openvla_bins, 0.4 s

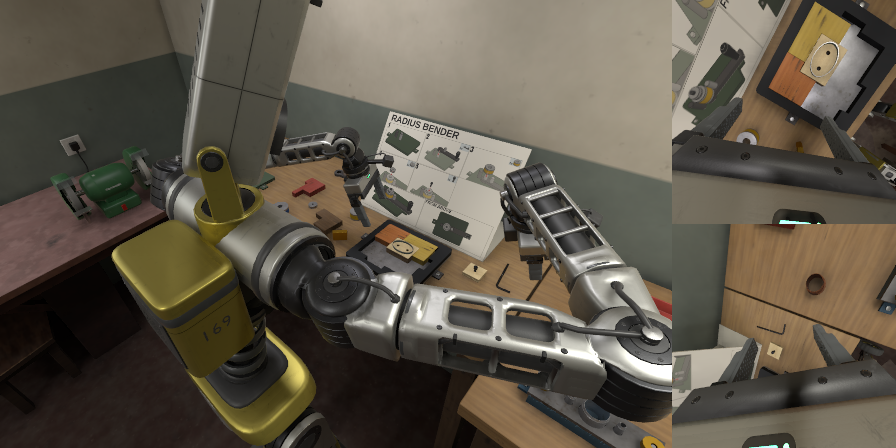R 384 60 722, 41 57 72, -18 82 -55, 78. L 105 -44 1020, 38 75 54, -42 66 -62, 110. Base. Camera 702, -6 -78 -62

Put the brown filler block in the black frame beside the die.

128 128 128 128 128 128 181 105 123 137 132 86 88 255 128 128 128
